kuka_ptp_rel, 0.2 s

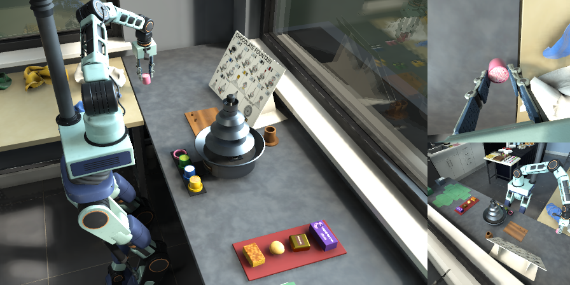R joints -84 62 -39 73 -129 -53 116, 305 594 859, -1 18 -98, -99 -14 -1, 39. Torso joints 372. Base. Camera -76 -1336 1971, 28 74 -62, 94 -35 0

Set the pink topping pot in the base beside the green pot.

PTP_REL {A1 -1.26, A2 -7.23, A3 -0.55, A4 13.15, A5 0.71, A6 4.01, A7 -7.17}
GRIP(35.1)
